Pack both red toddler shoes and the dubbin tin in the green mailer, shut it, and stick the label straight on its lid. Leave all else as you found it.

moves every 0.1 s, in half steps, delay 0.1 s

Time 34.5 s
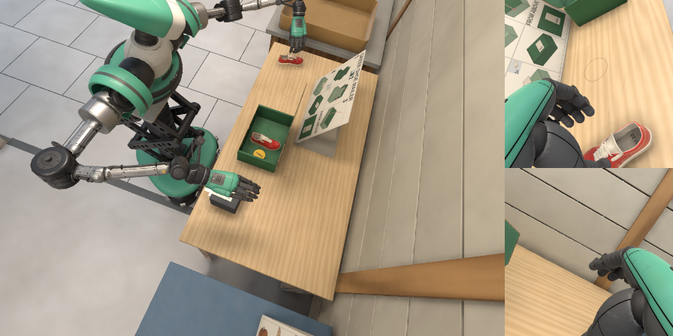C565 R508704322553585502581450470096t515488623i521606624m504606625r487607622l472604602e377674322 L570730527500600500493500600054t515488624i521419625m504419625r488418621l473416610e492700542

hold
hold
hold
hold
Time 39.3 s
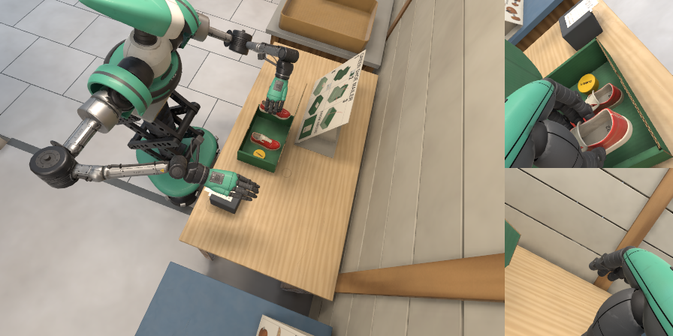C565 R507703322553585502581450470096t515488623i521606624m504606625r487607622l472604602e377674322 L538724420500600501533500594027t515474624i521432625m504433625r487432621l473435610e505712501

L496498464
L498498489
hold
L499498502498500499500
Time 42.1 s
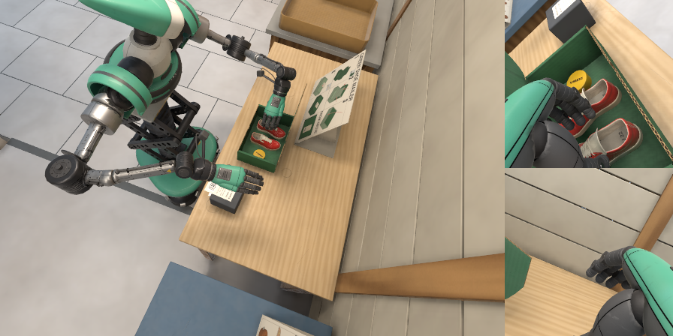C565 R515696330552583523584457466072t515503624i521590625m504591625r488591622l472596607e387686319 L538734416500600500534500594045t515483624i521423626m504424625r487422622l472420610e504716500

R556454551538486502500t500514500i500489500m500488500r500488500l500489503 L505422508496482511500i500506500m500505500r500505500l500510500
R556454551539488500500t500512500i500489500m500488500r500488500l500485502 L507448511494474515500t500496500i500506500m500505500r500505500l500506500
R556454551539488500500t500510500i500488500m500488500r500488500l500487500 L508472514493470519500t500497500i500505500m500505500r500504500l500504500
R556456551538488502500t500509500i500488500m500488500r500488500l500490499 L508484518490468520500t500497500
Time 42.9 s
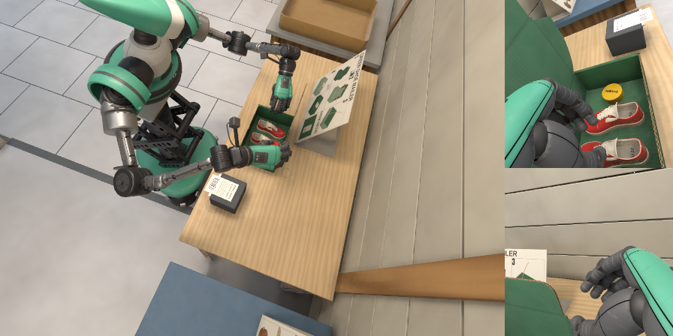C565 R538677353540557571591479465028t515524624i521567626m504567625r488567622l472571609e424701324 L541718422478596484492514599025t515473624i521435625m504432625r487432622l472430609e503716507

R532474529522494500500t501510498i500494499m500497499e539498515 L513478528490468520500t500494499i500503499m500502499
R516486515511498500500t500501500i500499500m500499500 L515474529490466520500t501491498i500505499m500503499e490502537
R504494506504500500500t500504499i500497499m500498500 L517472530490466520500t500502500i500498500m500499500
Rt499497501i500502500m500501500 L516470532490468520500t499505501i500496501
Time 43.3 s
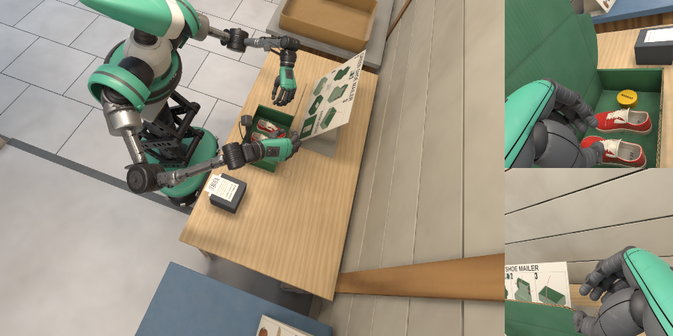C565 R543673357538550578592483466021t515529624i521564625m504566625r488567622l472569609e430701326 L544713427470591471466518592017t516468623i521437624m504434624r487432622l472430609e500717514

R498500499i500502500m500501500 L518470532492468521500
L523468534493466519500
L526468533493466519500
L528468532490468520500
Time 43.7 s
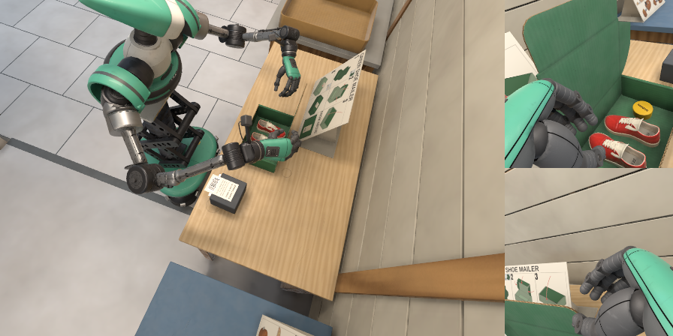C565 R543673357539549578592482466024t515527624i521566625m504566625r488567622l472569609e430701326 L548706434466584458443517580026t515473624i521433625m504432625r487432622l472430609e498716520

L533468532490468520500
L537468531490466520500
L543470529493466519500
L548472525493466519500
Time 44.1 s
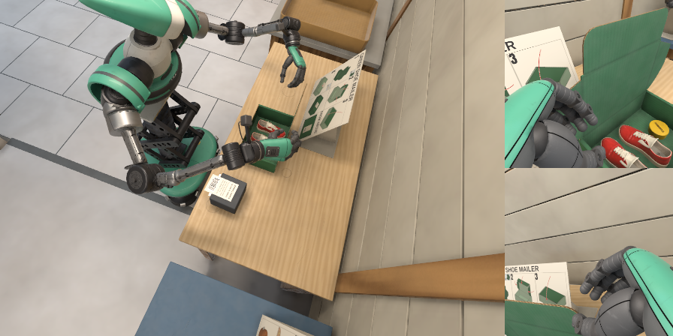C565 R543673357539549578592482466024t515527624i521566625m504566625r488567622l472569609e430701326 L554700439466577446425513565026t515473624i521433625m504432625r487432622l472430609e498715523

L557476519490468520500
L566480512490468520500
L571488505493468519500
L565492499494472515500
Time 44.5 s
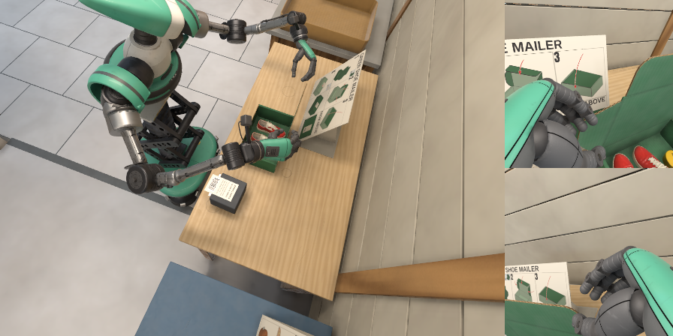C565 R542673357539549578592482466024t515527624i521566625m504566625r488567622l472569609e430701326 L569695442470567432410503543026t515473624i521433625m504432625r487432622l472430609e501712521

L550496498496480511500
L527498497
L509500499500496500500
hold
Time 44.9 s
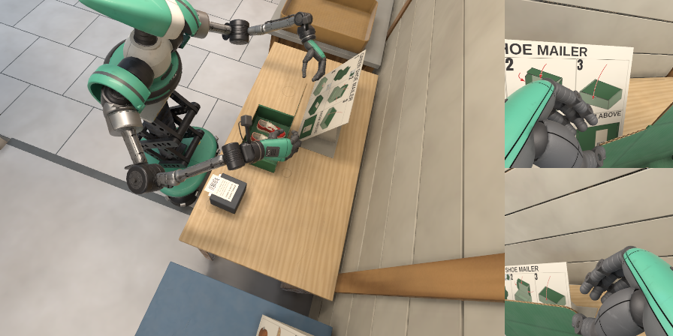C565 R543673357539549578592482466024t515527624i521566625m504566625r488567622l472569609e430701326 L576694442472564428406499535026t515473624i521433625m504432625r487432622l472430609e503710518

hold
R504508517499500497500
R510518536500502496500
R515524544
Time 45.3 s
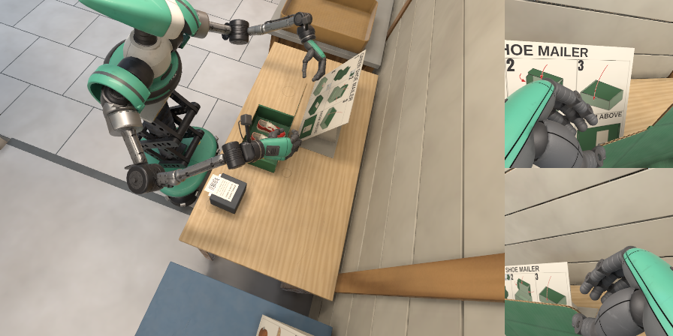C565 R544675361540549578592481465024t515527624i521566625m504566625r488567622l472569609e430702327 L576694442473564428406500535026t515473624i521433625m504432625r487432622l472430609e503710518

R518524543t500503500i500498500m500498500r500497500l500497500
R517524539t500505500i500496500m500496500r500495500l500495500
R515520534t500505500i500496500r500495500l500495500
R509512521t500504500i500496500m500496500r500495500l500495500
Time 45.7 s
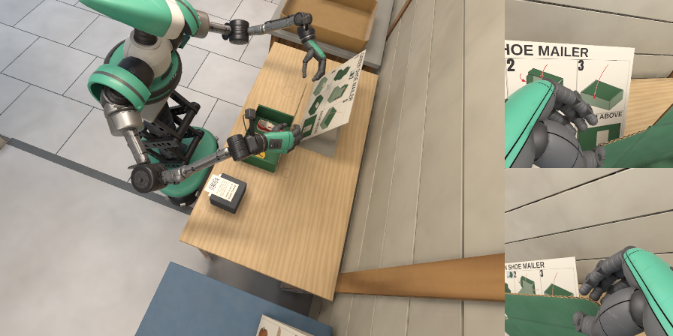C565 R547680369540549578592481465017t515531624i521563625m504563625r488563622l472564609e432705329 L576694442473564428406500535026t515473624i521433625m504432625r487432622l472430609e503710518

Rt500504500i500496500m500496500r500495500l500495500
Rt500504500i500496500m500496500r500495500l500495500
Rt500504500i500495500m500496500r500494500l500495500
Rt500504500i500495500m500496500r500494500l501495500
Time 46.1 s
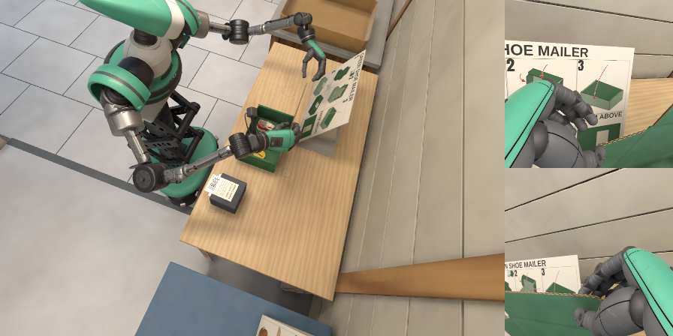C565 R548680370540549578592481465007t515536624i521558625m504559625r488557622l472558609e433705329 L576694442473564428406500535026t515473624i521433625m504432625r487432622l472430609e503710518

Rt500504500i500495500m500496500r500494500l501495500
Rt500504500i500495500m500496500
Ri500499500m500496500
Rt500501499i500498499m500498500l500498500
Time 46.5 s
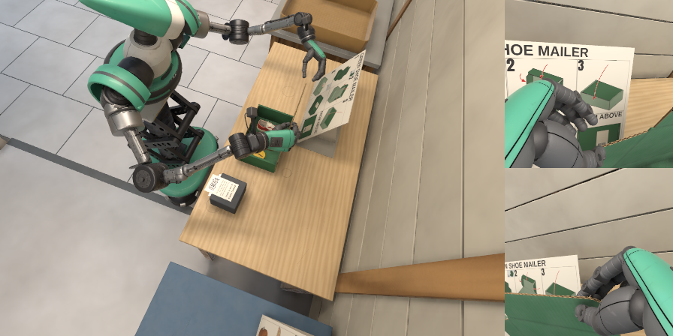C565 R548680369540549578592481465001t515538625i521555626m504554625r488551622l473554609e433705329 L576694442473564428406500535026t515473624i521433625m504432625r487432622l472430609e503710518

Rt501508497i500494498m500500499r500498500l500497500
R499500502498500499500t501516494i499490496m500498498
R497500503498500495500t502521492i499488495m500497498
R492500503495500490500r501496498
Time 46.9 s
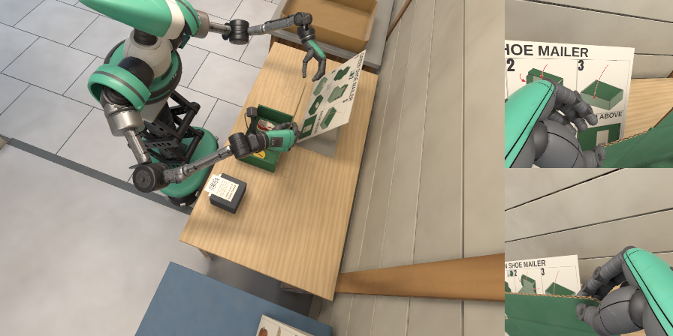C565 R548680370540549577591480465000t515540624i521554626m504553624r487550622l473551609e433705329 L576694442473564428406500535026t515473624i521433625m504432625r487432622l472430609e503710518

R488500504494500483500t502518492i499488495r501495498
R483502506490500475500t501518493i499487495
R480504507488500470500r500497498
R477508510487500465500e458522493
